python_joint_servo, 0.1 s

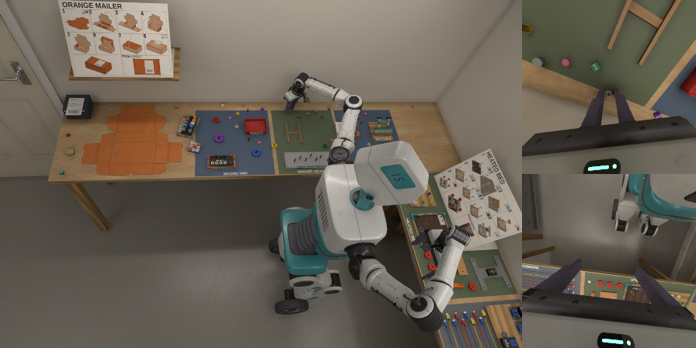R joints -11 136 45 120 -38 86 -128, 303 -217 1064, 0 0 -100, 0 100 0, 128. L joints 100 63 91 76 -94 -73 -17, -60 768 820, -7 12 -99, -84 -54 -1, 25. Torso joints 274. Base. Camera -496 -582 2394, 13 50 -86, 99 -8 10
right.servo_j([-0.190, 2.375, 0.778, 2.099, -0.668, 1.509, -2.232])
right.gripper.move(0.128)
left.servo_j([1.747, 1.104, 1.592, 1.332, -1.645, -1.283, -0.290])
left.gripper.move(0.025)
torso.move(0.274)
base.move(0.000, 0.000, 0.000)

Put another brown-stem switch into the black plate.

left.servo_j([1.742, 1.108, 1.616, 1.330, -1.648, -1.263, -0.290])
